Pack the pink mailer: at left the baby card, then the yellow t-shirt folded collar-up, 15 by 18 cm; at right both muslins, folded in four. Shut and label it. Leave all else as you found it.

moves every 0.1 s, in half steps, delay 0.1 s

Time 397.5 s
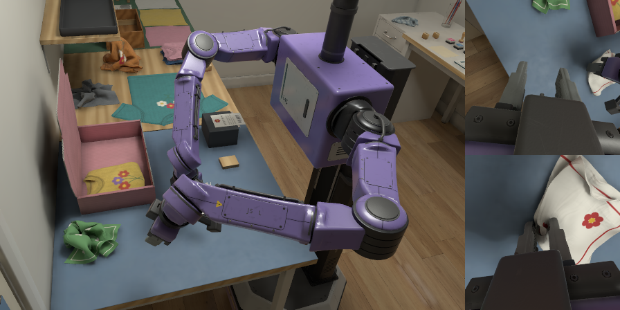C539 R484721450504600507548492588015e485625520 L470677394463587533530478593042e573627363

R504504507
R504504507500500500497
hold
hold
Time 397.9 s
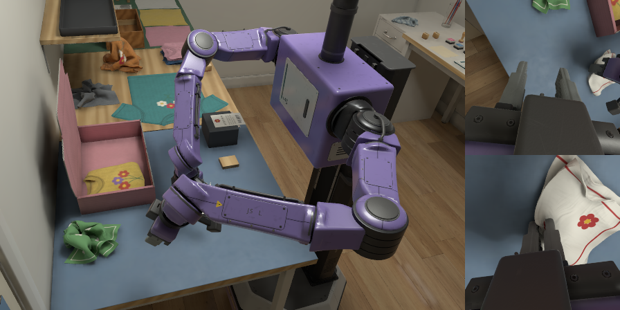C539 R484721451504600507548492588010e485624520 L470677394463587533530478593042e573627363

R501504504
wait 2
R500500500500500500503
hold
R500500500500500500497
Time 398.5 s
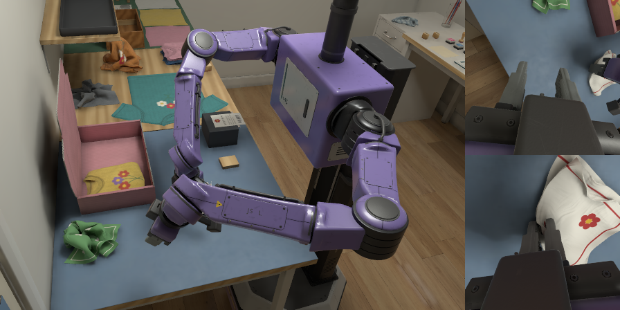C539 R484721451504600507548492588013e485624520 L470677394463587533530478593042e573627363

hold
hold
R500502502500500500504
hold
R500502502500500500504
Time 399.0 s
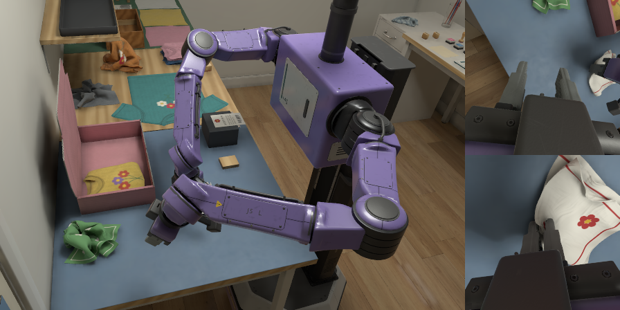C539 R484721452504600507548492588010e485624520 L470677394463587533530478593042e573627363

R500502502
R500504502500500500504
hold
hold
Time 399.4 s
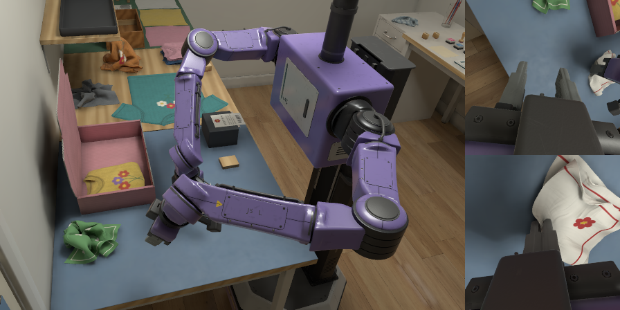C539 R484721452504600507548492588004e485623520 L470677394463587533530478593042e573627363

hold
R501496504
R503488505498500500500
R504474509496502501500
R506464511496502503500
R509458514496500503500
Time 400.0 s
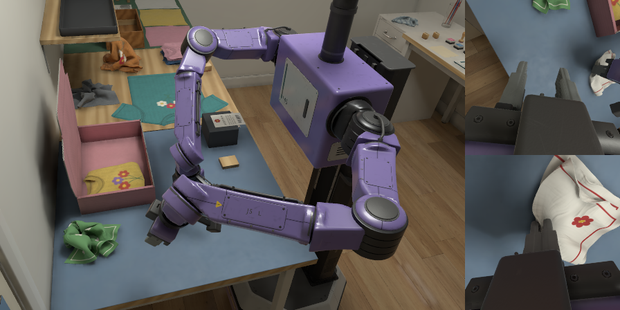C539 R485718453503600505548494587004e485619523 L470677394464587533530477593042e573627363

R512460518496498503500e494470530
R515458522496498501500
R515456525496498501500
R518452529496496501500
